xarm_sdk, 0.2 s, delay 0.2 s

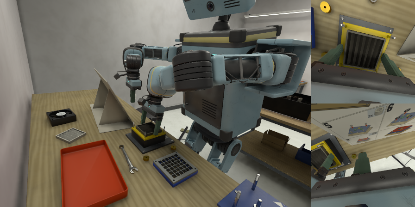R 337 -241 143, -1 0 -100, 0 -100 0, 0. L 318 -53 70, 14 2 -99, 14 -99 0, 104. Base. Camera 621 542 432, -45 -82 -34, -89 46 8
right.set_servo_cartesian([337.1, -241.4, 142.6, 179.9, 0.4, 0.1])
right.set_gripper_position(0)
left.set_servo_cartesian([318.2, -53.5, 69.9, -180.0, -8.4, 8.1])
left.set_gripper_position(804)
base.move(0.0, 0.0, 0.0)

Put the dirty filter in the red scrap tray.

right.set_gripper_position(3)
left.set_servo_cartesian([318.3, -52.7, 70.0, -180.0, -8.4, 8.0])
left.set_gripper_position(683)
base.move(-0.2, 0.2, 0.0)
